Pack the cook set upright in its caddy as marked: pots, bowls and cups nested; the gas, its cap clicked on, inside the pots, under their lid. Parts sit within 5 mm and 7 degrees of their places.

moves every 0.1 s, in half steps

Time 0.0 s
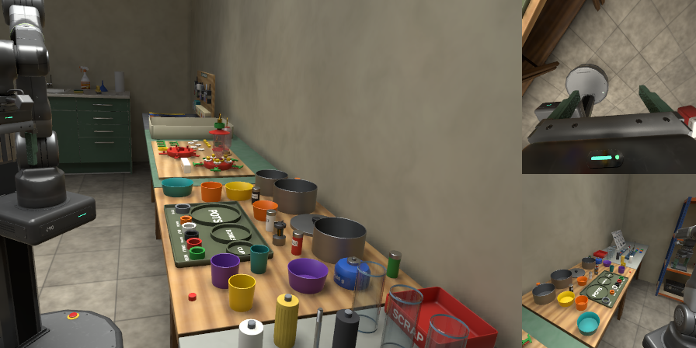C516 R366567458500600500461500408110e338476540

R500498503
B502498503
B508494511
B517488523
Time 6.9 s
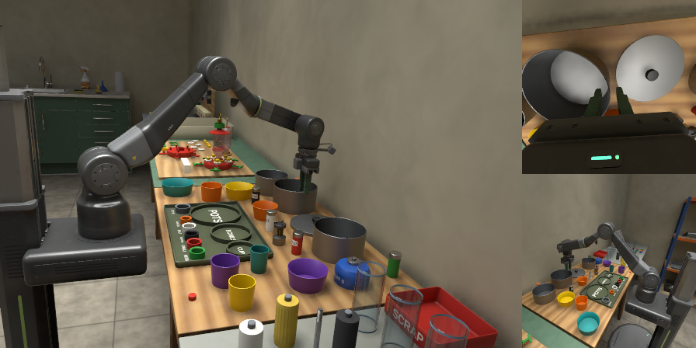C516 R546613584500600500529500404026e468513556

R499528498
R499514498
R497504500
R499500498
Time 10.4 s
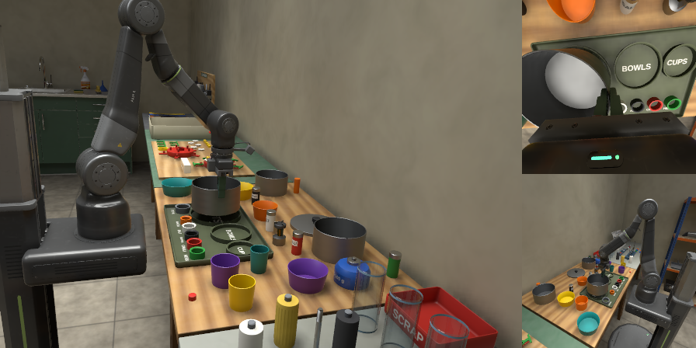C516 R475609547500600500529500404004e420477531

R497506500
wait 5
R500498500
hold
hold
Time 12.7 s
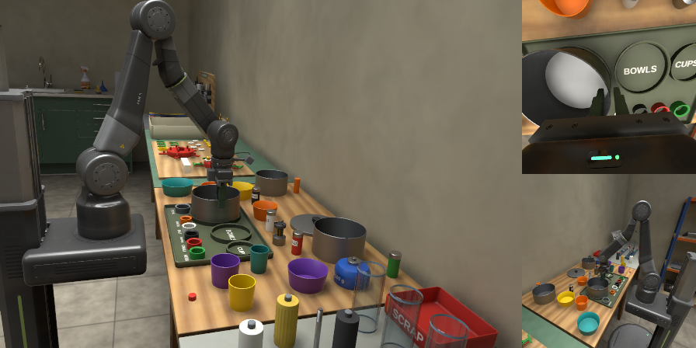C516 R476615548500600499529500404017e425479534

R509446498
R524446495500500500507
R553456488
R582466482
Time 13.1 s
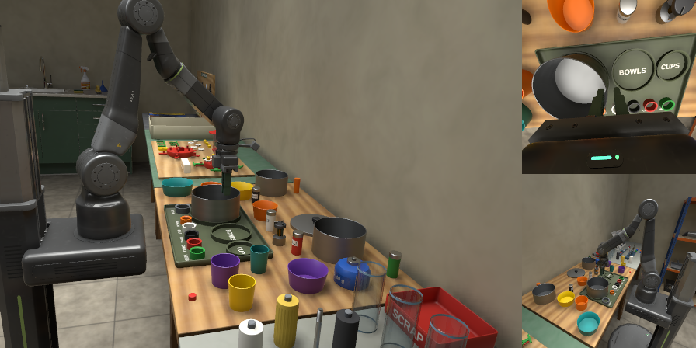C516 R481604546500600500529500404017e421477529

R598478479500500500500
R601486479
R601492479
R601494479
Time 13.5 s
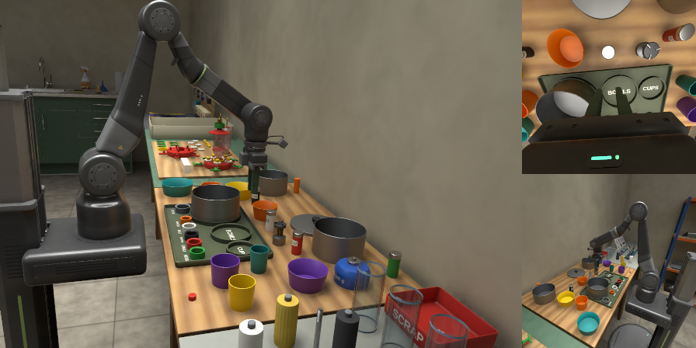C516 R503600542500600500529500404024e434481530

R601498479
R601500479
R599504477
R599506477
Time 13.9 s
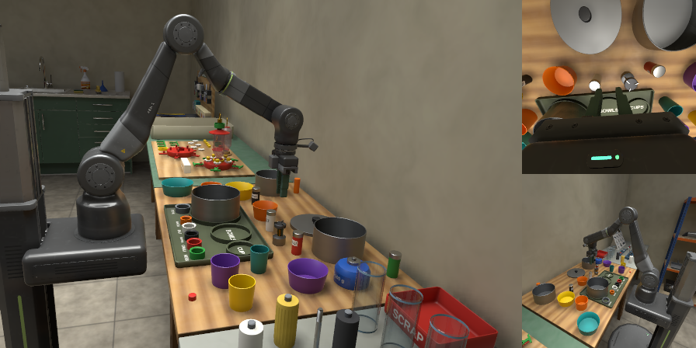C516 R523600538500600500529500404024e450489531

R599508480
R598510479
R596516480
R591520480
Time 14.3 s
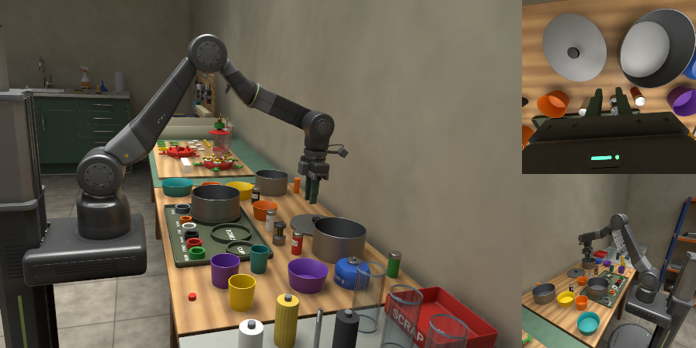C516 R545602533499600500529500404024e466501530

R572524485
R547522491
R523516496
R509510498
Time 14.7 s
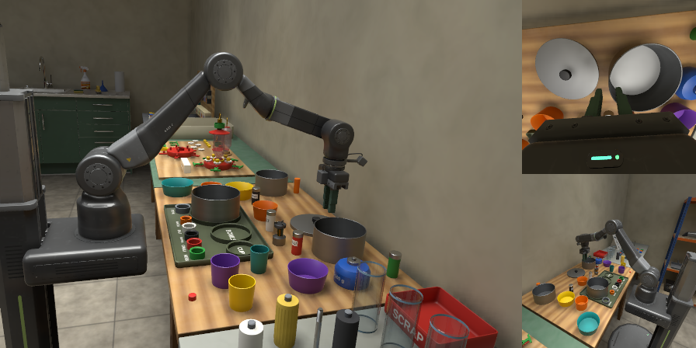C516 R559608530500600500530500404024e475510530

R502506499
hold
hold
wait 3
R496498501
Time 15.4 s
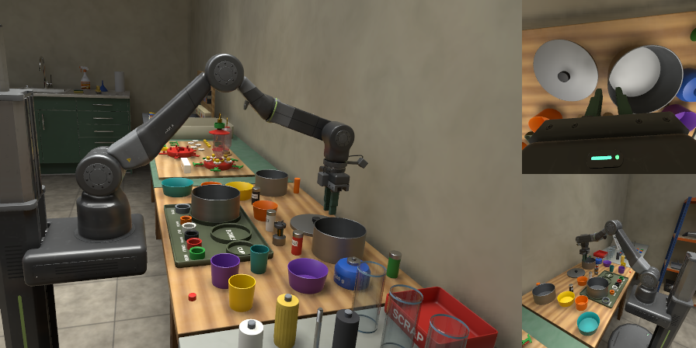C516 R560609530500600500529500404024e476511530

hold
hold
hold
R500510500
R500520500
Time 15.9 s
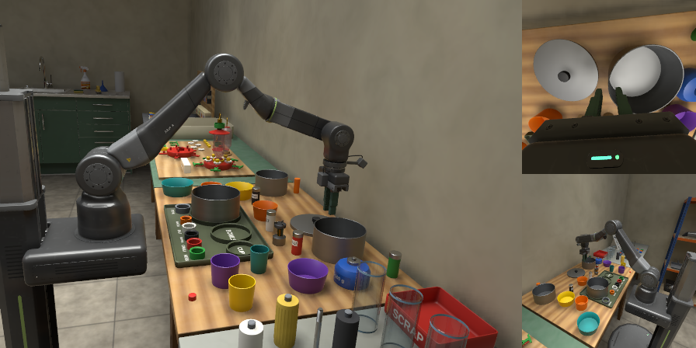C516 R560610530500600500529500404024e476511530

R499524498
R497522500
R497516500
R497508500
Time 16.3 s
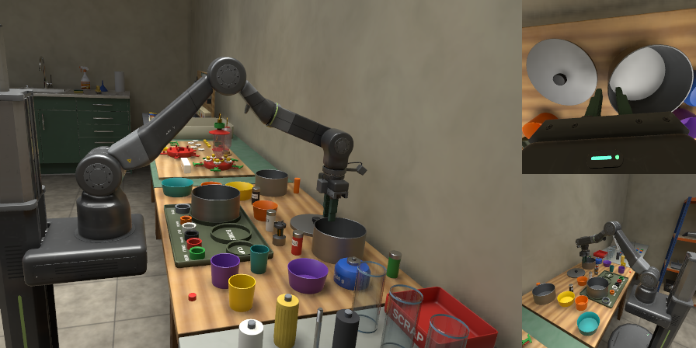C516 R560614530500600500529500404024e477513530

hold
hold
R498498501500500500476
hold
hold
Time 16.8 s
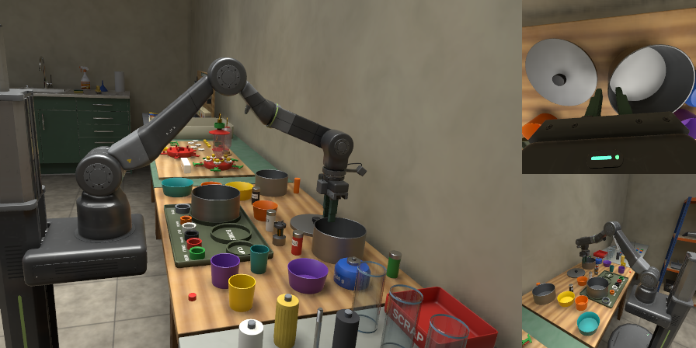C516 R560615530500600500529500404024e477513530

hold
hold
hold
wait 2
R497476500
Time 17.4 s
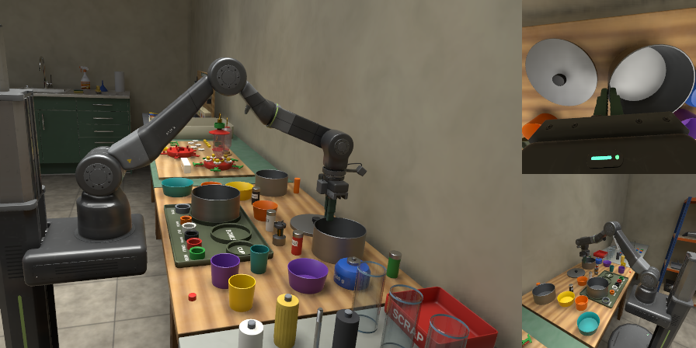C516 R560615530500600500529500404004e477513530

R497450500
R491418502
R479402510
R459404523
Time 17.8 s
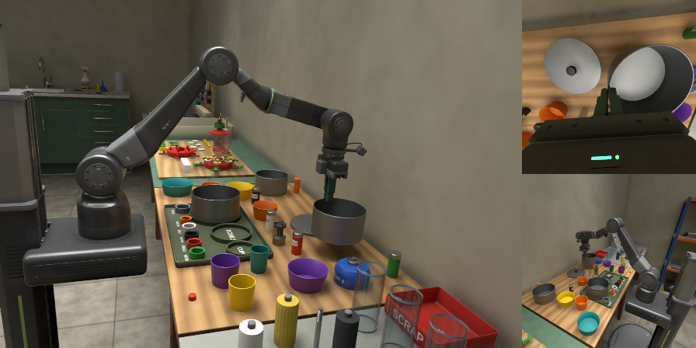C516 R557597531500600500529500404004e472506530

R438420535
R422436544
R413450546
R409462550
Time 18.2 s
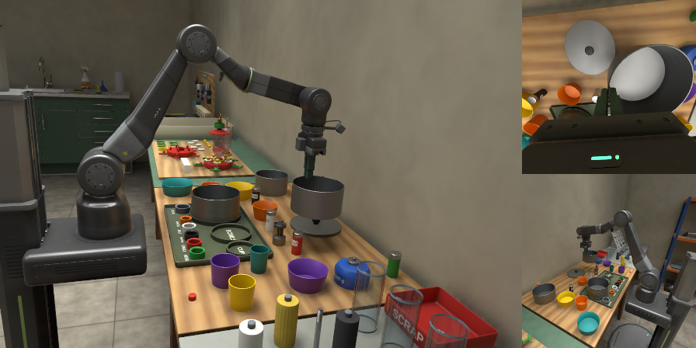C516 R540585541500600500529500404004e456494532

R407468551
R405474553
R404478551
R404482551
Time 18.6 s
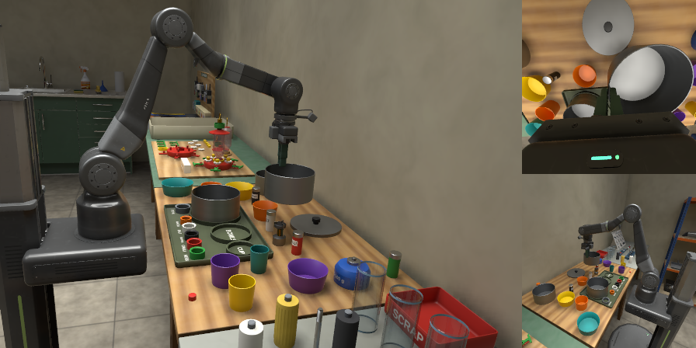C516 R520580553500600500529500404004e439484533

R403486553
R403490553
R403494553
R404498551
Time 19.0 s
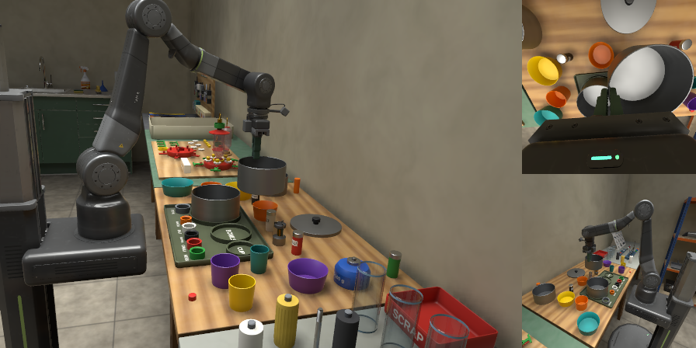C516 R501578563500600500529500404004e424479533

R404500551
R404504551
R404508551
R405514553
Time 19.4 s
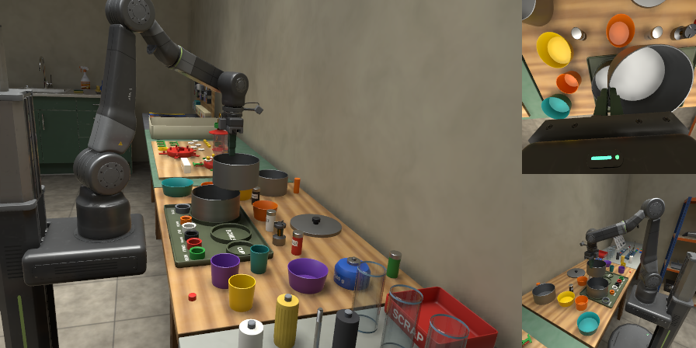C516 R478580576500600500529500404004e413476531

R410520549
R429526537
R451528526
R475522514
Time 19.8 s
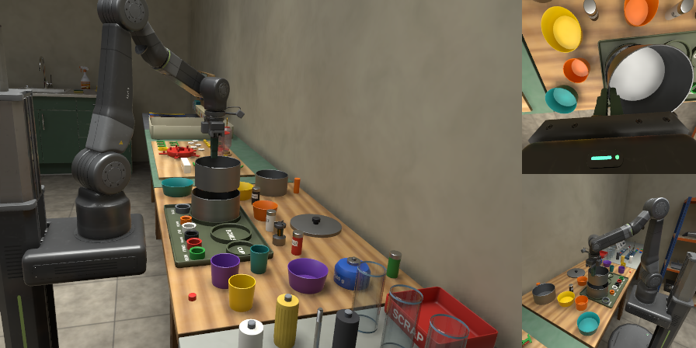C516 R464586584500600500529500404004e408475532

R491514505
R499506498
hold
hold
R500498500
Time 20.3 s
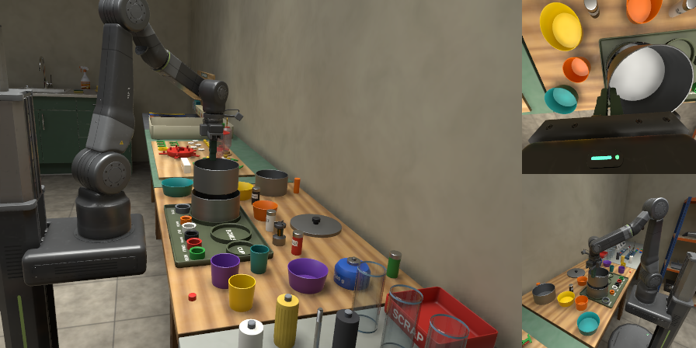C516 R464587584500600500529500404004e408475533

hold
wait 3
R500498497
R502500496
hold
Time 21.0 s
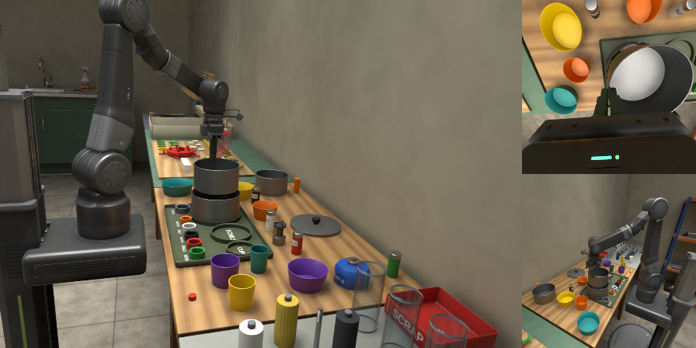C516 R464588584500600500529500404004e408476533

hold
hold
R499512496
R499530496
R499544496
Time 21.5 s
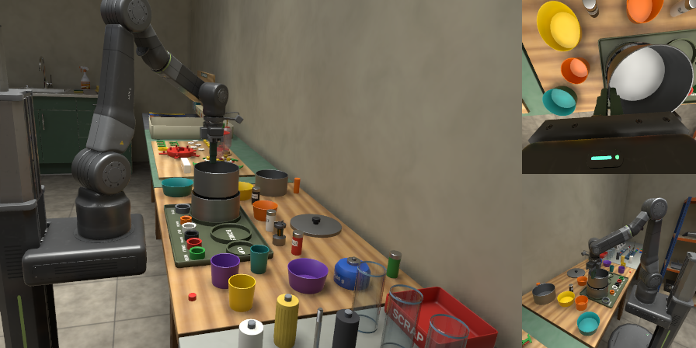C516 R464591584500600500530500404004e410476535

R499552498
R499558498
R500560497
R500552497
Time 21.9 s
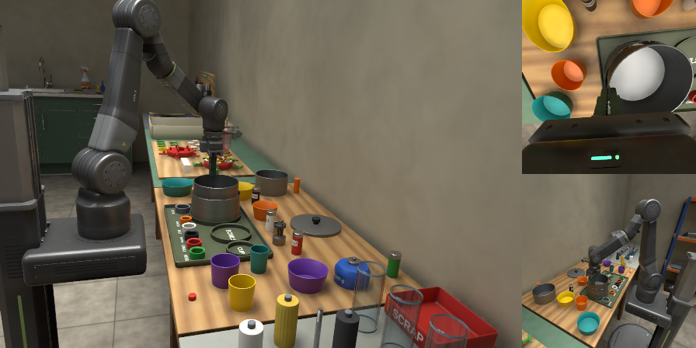C516 R464604584500600500530500404004e415479542

R499538498
R499522498
R499512496500500500511
R500506497
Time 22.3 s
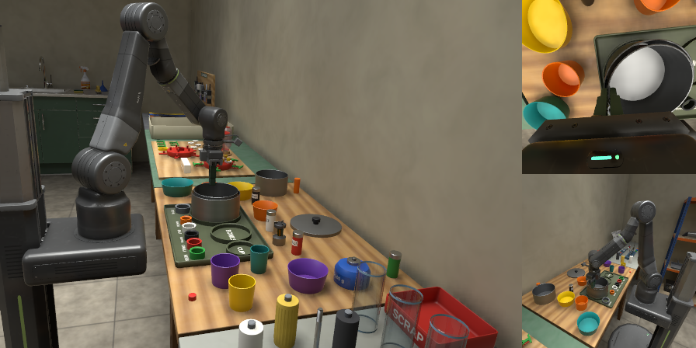C516 R464610584500600500530500404004e418480546

hold
R499498498
hold
hold
hold
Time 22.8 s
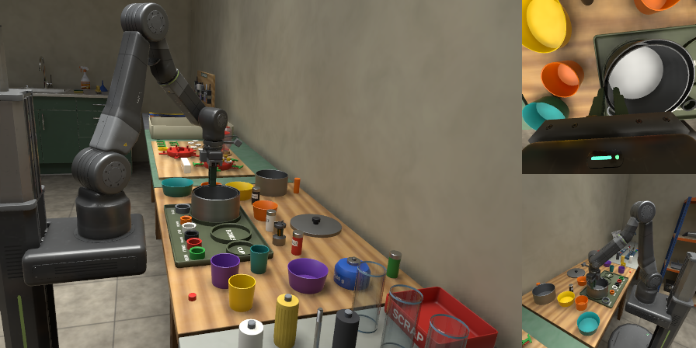C516 R464610584500600500529500404015e418481546

R504482505
R510466512500498500540
R530460532500496500540
R551466556500496500540
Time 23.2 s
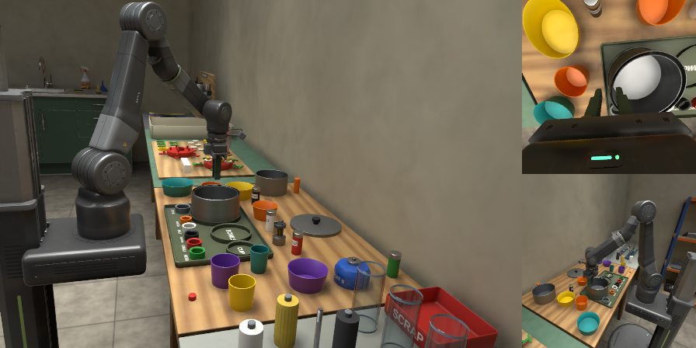C516 R467605587500600500531500405025e418480545

R563476570500494500540
R567484574500494500539
R567490574502494499500
R567496574502494499500
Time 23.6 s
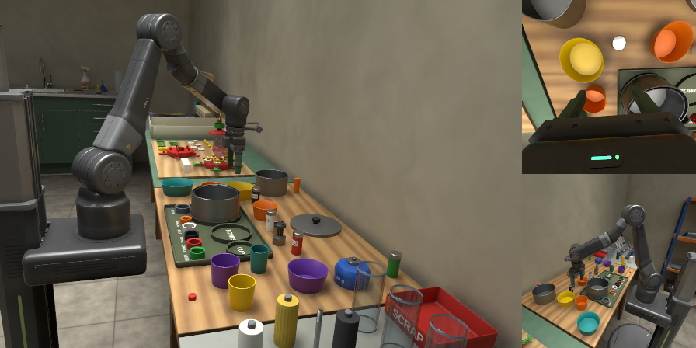C516 R484601605500600500535500406086e426486555

R567498574500494500500
R567502574500494500500
R569504573502494499500
R567506571502494499500
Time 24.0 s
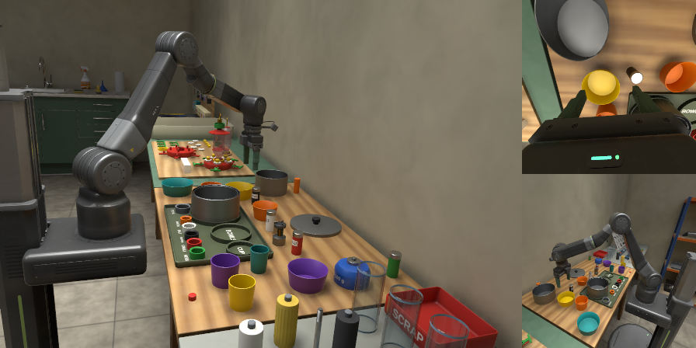C516 R499601622500600499540500408086e436496567

R566510573502494499500
R566514573502494499500
R564518571502494499500
R560520567502494499500
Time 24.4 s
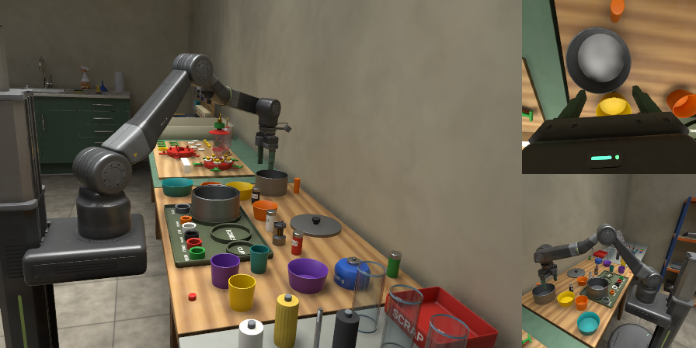C516 R513605638500600500544500410086e446512579

R546522550502496499500
R530522532502496499500
R514516517
R505510506
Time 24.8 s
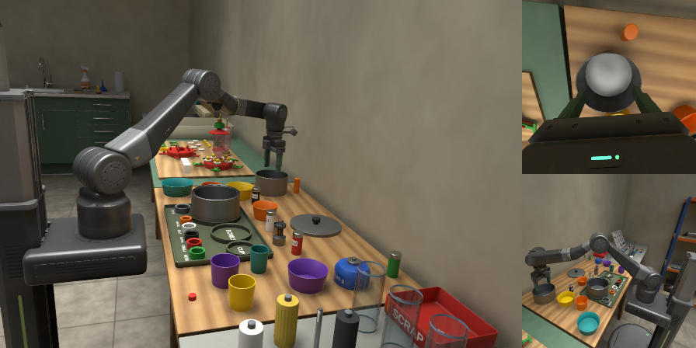C516 R519610644500600500546500411086e452524586

R500504500
hold
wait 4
R497496497
hold
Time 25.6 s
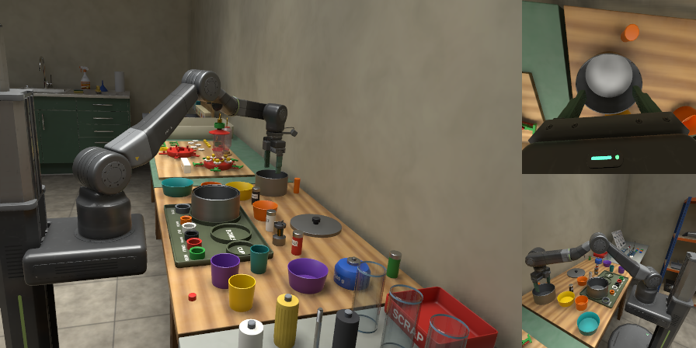C516 R519610645500600500546500411086e452524586

hold
hold
R500514497
R500530497
R500544497
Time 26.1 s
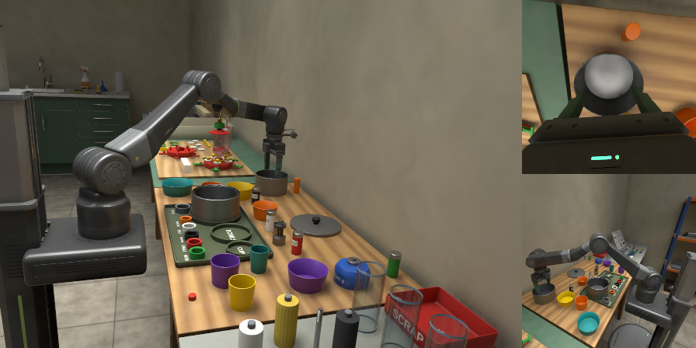C516 R519614644500600500546500411086e453525586

R499550498
R499544498
R499532498
R500520497
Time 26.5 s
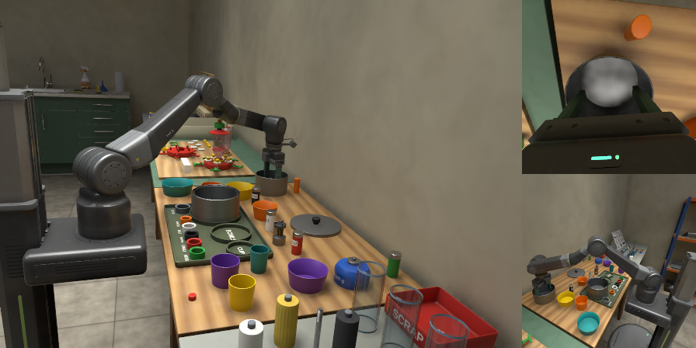C516 R519623645500600500546500411086e454529588

R499512496500500500515
hold
R499498498
hold
